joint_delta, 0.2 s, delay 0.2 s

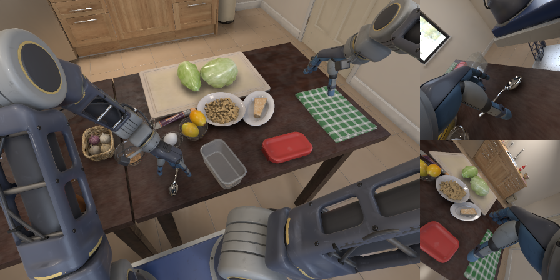R joints -57 -33 -92 106 -12 44 -38, 506 -467 1056, 0 0 -100, 100 0 0, 81, tips 13 -10 103, 18 89 104, 3 90 105, -11 90 102. L joints 3 38 18 119 -142 -52 49, 506 -42 815, -20 -2 -98, 44 89 -11, 55, tips 13 7 104, 13 -85 105, 5 -37 63, -8 -34 55. Torso joints 453. Camera 133 -26 1437, 58 -21 -79, -34 -94 0

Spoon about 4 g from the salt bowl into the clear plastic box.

L440480470509474553568471t501480486i501521487m500500500r500500500
